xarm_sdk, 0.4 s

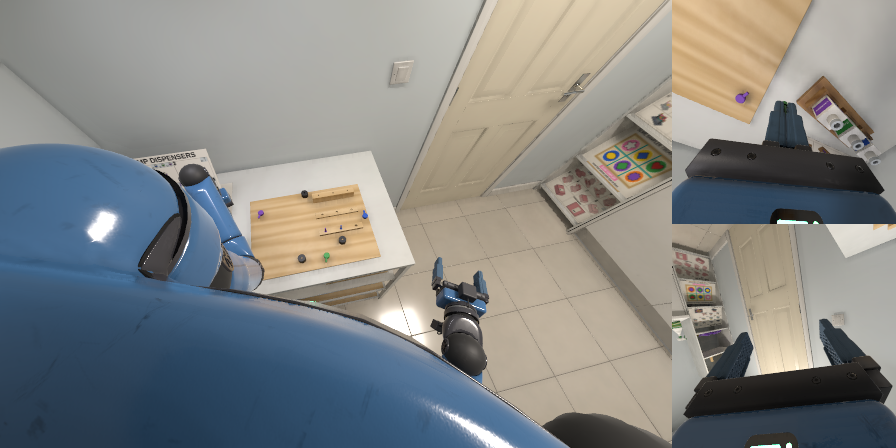R 392 -203 315, 94 4 -34, -4 100 0, 94. L 321 571 185, 0 0 -100, -81 58 0, 5. Base. Camera 90 26 908, 44 19 -88, 40 -92 0
right.set_servo_cartesian([391.7, -202.6, 314.6, 180.0, 69.9, -177.8])
right.set_gripper_position(850)
left.set_servo_cartesian([320.7, 571.5, 184.9, -179.8, 0.0, -125.7])
left.set_gripper_position(42)
base.move(0.0, 0.0, 0.0)

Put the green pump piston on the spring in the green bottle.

right.set_servo_cartesian([391.8, -202.5, 314.6, 180.1, 69.9, -177.8])
left.set_servo_cartesian([271.9, 659.5, 202.1, -179.8, 0.1, -112.8])
left.set_gripper_position(0)
